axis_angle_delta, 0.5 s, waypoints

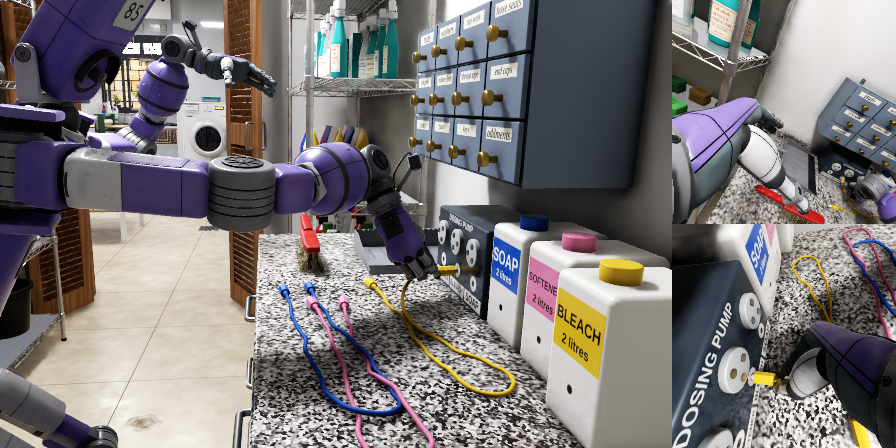R 730 -231 50, 66 12 -74, -31 -85 -42, 0, tips 15 36 125, 18 53 126, 7 44 73, -10 40 65. L 499 276 388, 27 -81 -51, -95 -30 -2, 96, tips 15 12 123, 21 -106 124, 4 -106 125, -13 -107 122. Base. Camera 246 -1057 338, 33 92 -21, 94 -33 2

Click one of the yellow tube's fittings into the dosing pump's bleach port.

right position: 0.9 -0.1 0.4; rotation: 0.13 0.38 -0.92 2.7; gripper: 0.1; thumb: 0.3 2.4 -0.9; index: 0.3 -2.4 -1.0; middle: 0.0 0.0 -0.6; ring: 0.0 0.0 -0.6
left position: 0.0 0.0 0.0; rotation: 0.98 -0.22 -0.04 0.1
base: 0.0 0.0 0.0
